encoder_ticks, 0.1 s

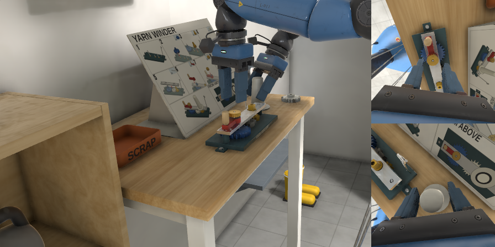R joints 2 0 85 30 -67 116, 502 -127 47, 34 45 -83, 81 -59 1, 62. L joints -14 5 98 0 -103 -98, 455 119 114, 0 0 -100, 92 -38 0, 41. Torso joints 817. Base. Camera 79 903 357, 52 -79 -33, -85 -53 -8
2070,2043,3018,2392,1288,3370,62,1884,2106,3159,2050,880,932,41,817,0,0,2048

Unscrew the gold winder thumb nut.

2070,2041,3029,2390,1279,3376,62,1884,2105,3151,2050,889,931,41,817,0,0,2048
